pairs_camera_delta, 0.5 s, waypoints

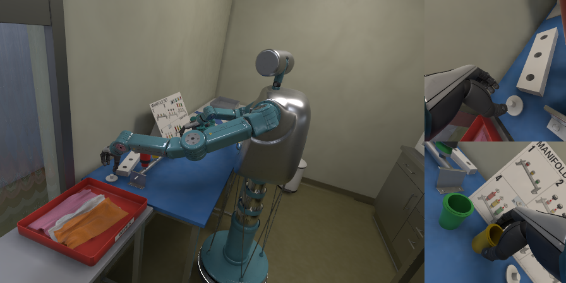R -158 -19 1588, -20 89 42, -98 -21 -2, 51, tips 15 13 124, 21 78 125, 4 80 125. L -464 112 1125, -25 85 47, 76 47 -45, 41, tips 15 -19 124, 21 -75 125, 4 -75 125. Base. Camera 724, 17 -89 -41

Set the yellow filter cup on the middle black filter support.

R: grip=-6 thumb thumb_x=+0 thumb_y=+0 thumb_z=+0 index index_x=+1 index_y=-3 index_z=+0 middle middle_x=+0 middle_y=-10 middle_z=+0 | L: position x=+0 y=+0 z=+0 thumb thumb_x=+0 thumb_y=+0 thumb_z=+0 index index_x=+0 index_y=+1 index_z=+0 middle middle_x=+0 middle_y=+0 middle_z=+0 | base forward=+0 left=+0 turn_left=+0.0
